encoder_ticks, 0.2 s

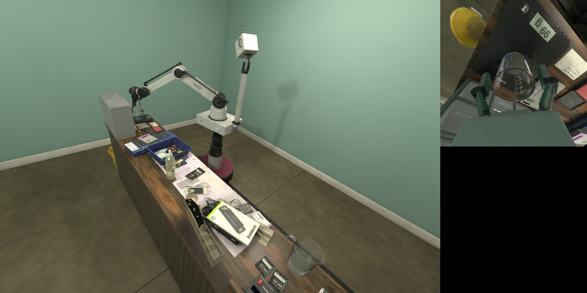R joints 54 61 122 0 90 -90, 523 -680 71, 0 0 -100, -59 81 0, 101. Torso joints 310. Base. Camera 1431 1066 902, -69 -49 -53, -63 77 10
2663,2744,3439,2048,3074,1020,101,310,0,0,2048

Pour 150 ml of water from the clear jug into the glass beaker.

2663,2744,3439,2048,3074,1020,101,310,0,0,2048
